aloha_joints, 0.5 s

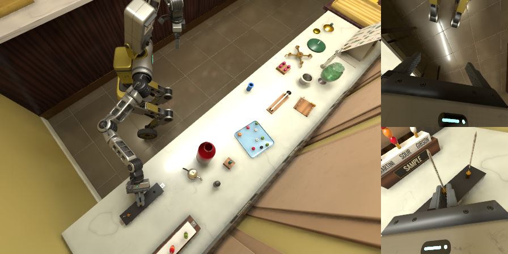R joints 100 134 -91 85 -139 51 51, 43 -858 882, 5 -86 -51, -100 -6 0, 11. L joints 154 16 -101 87 -29 102 -109, 279 27 1124, 0 0 -100, 0 100 0, 110. Torso joints 242. Base. Camera 268 -857 1905, 6 38 -92, 100 -7 4
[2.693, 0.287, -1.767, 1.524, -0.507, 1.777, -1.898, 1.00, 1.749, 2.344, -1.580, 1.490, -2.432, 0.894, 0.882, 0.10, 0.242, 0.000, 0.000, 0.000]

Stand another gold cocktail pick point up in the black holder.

[2.694, 0.286, -1.767, 1.523, -0.506, 1.777, -1.898, 1.00, 1.776, 2.352, -1.642, 1.490, -2.472, 0.859, 0.919, 0.00, 0.242, 0.000, 0.000, 0.000]
